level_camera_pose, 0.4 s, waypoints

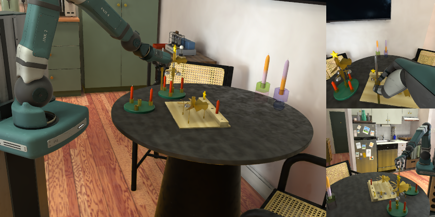R 12 340 1369, 4 72 69, 100 -5 -1, 2, tips 15 35 124, 16 61 125, 6 45 63. Base. Camera 1296, 2 36 93, 100 -5 0
R503585592504572569600495499002t500500500i500500500m500500500 B500500500

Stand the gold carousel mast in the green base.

R480595601492573567599497515000t501512496i502488496
